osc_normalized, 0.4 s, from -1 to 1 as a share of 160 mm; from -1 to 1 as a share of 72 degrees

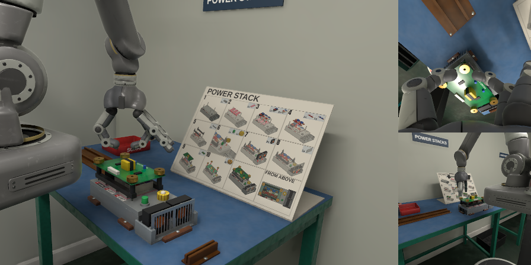R 403 45 127, 0 0 -100, 57 -82 0, 29, tips 0 -27 158, 30 125 157, 0 25 160, -30 124 157. Base. Camera -232 -564 391, 84 49 -24, 52 -85 6

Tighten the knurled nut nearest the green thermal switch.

[0.000, 0.000, 0.000, 0.000, 0.000, 0.000, 0.61, 0.000, 0.000, 0.000, 0.000, 0.000, 0.000, 0.000, 0.000, 0.000, 0.000, 0.000, 0.000, -0.078, 0.000, 0.000]
